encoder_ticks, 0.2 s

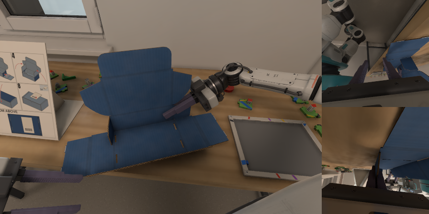R joints 64 64 -80 88 -35 59 -84, 476 -183 38, 6 88 -46, -99 12 10, 3. L joints 57 74 -72 125 -62 53 -64, 322 120 38, -8 -76 -64, 99 -11 1, 56. Torso joints 252. Base. Camera 145 -29 443, 65 -26 -71, -37 -93 0
2777,2781,1135,3054,1651,2715,1096,3,2693,2890,1226,3472,1341,2648,1323,56,252,0,0,2048

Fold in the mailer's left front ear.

2774,2781,1136,3054,1653,2713,1091,0,2729,2852,1179,3499,1293,2614,1392,56,252,0,0,2048
